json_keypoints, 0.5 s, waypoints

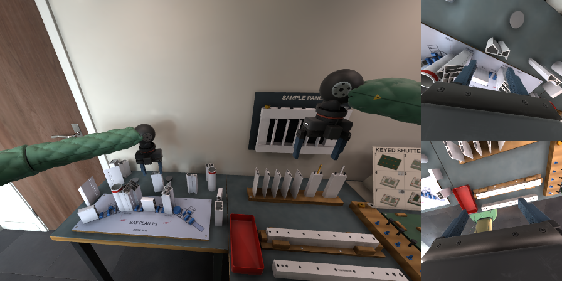R 598 -301 373, 0 0 -100, 0 -100 0, 110. L 735 335 154, 0 0 -100, 24 -97 0, 67. Base. Camera 155 6 643, 89 6 -46, 7 -100 0
{"right": {"points": [598.0, -300.5, 492.8, 597.6, -235.7, 372.7, 597.6, -365.7, 373.0]}, "left": {"points": [735.1, 335.1, 274.1, 744.9, 292.7, 154.2, 724.6, 376.9, 154.0]}, "base": [0.0, 0.0, 0.000]}

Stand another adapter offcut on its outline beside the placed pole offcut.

{"right": {"points": [595.1, -300.5, 493.7, 595.0, -235.7, 373.6, 595.0, -365.7, 373.8]}, "left": {"points": [762.1, 335.8, 270.3, 772.6, 293.5, 150.4, 752.0, 377.6, 150.3]}, "base": [0.3, -0.2, -0.001]}
